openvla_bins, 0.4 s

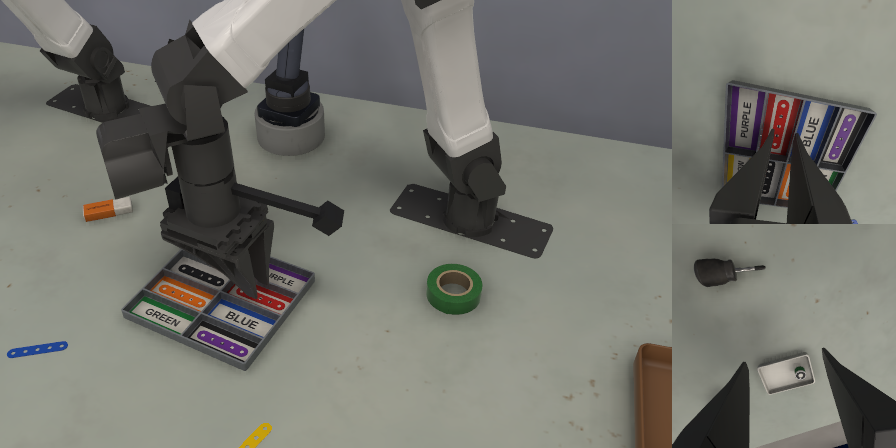R -516 -75 861, 9 74 66, 87 26 -41, 75. L -87 65 827, 3 75 66, -47 59 -65, 21. Camera 627, -2 -75 -66

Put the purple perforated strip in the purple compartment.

128 128 128 128 128 128 255 107 150 99 127 126 127 70
